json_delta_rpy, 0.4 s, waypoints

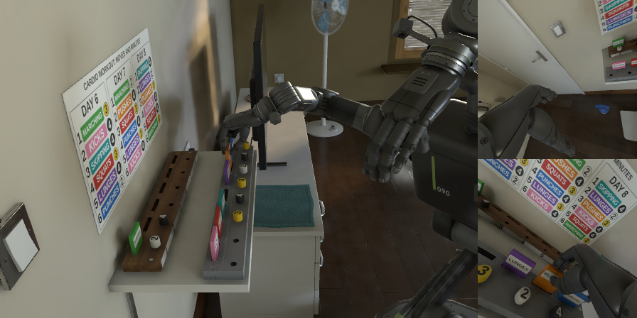R 470 -505 939, 28 -20 -94, 77 -54 34, 5, tips 15 38 124, 24 58 125, 6 58 125, -10 40 64, -21 39 58. L 509 112 1179, 0 0 -100, -100 0 0, 96, tips 15 12 123, 21 -106 124, 4 -106 125, -13 -107 122, -28 -104 102. Base. Camera 1011 503 1501, -44 -77 -46, -85 52 -7

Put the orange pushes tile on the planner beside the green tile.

{"right": {"position": {"x": 31.9, "y": 15.4, "z": 62.7}, "rotation": {"roll": -1.7, "pitch": -1.0, "yaw": -0.5}, "grip": 0.00, "thumb": {"thumb_x": 2.1, "thumb_y": 21.2, "thumb_z": -8.9}, "index": {"index_x": -2.0, "index_y": -11.0, "index_z": -4.0}, "middle": {"middle_x": -1.3, "middle_y": -9.8, "middle_z": -4.7}, "ring": {"ring_x": 0.0, "ring_y": -0.1, "ring_z": -4.4}, "little": {"little_x": 1.0, "little_y": 0.0, "little_z": -3.0}}, "left": {"position": {"x": -0.4, "y": 0.2, "z": 0.2}, "rotation": {"roll": 0.0, "pitch": -0.1, "yaw": 0.0}}, "base": {"forward": -0.1, "left": -0.2, "turn_left": 0.0}}
